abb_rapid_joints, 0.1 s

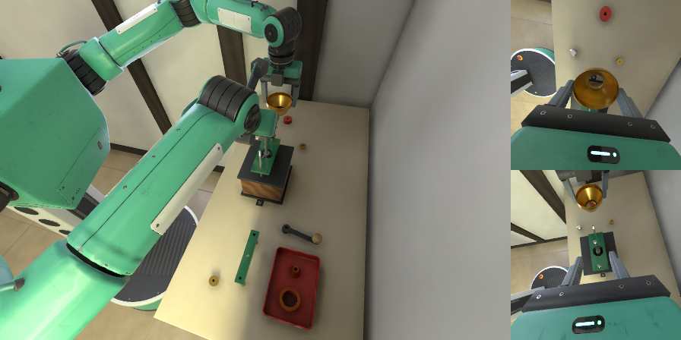R joints 106 27 -91 89 -66 60 -17, 644 26 1092, 14 59 -79, 97 -23 0, 51. L joints 109 34 -103 76 106 -92 -63, 693 231 1024, -1 0 -100, 97 -24 -1, 83. Torso joints 555. Base. Camera 688 -379 1474, -9 60 -80, 100 7 -6
T_ROB_R: MoveAbsJ [105.7,27.1,-91.0,88.7,-66.1,60.0,-17.0], vmax, fine, tool0;
T_ROB_R: g_MoveTo 50.7;
T_ROB_L: MoveAbsJ [108.6,33.9,-103.0,76.0,105.8,-91.6,-63.3], vmax, fine, tool0;
T_ROB_L: g_MoveTo 82.6;
Set_torso [555.1];
Set_base [0.0,0.0,0.0];

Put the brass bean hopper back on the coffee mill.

T_ROB_R: MoveAbsJ [106.7,29.6,-93.3,90.2,-66.7,64.5,-18.0], vmax, fine, tool0;
T_ROB_R: g_MoveTo 45.1;
T_ROB_L: MoveAbsJ [111.4,29.5,-100.9,75.3,108.3,-94.9,-59.2], vmax, fine, tool0;
T_ROB_L: g_MoveTo 72.7;
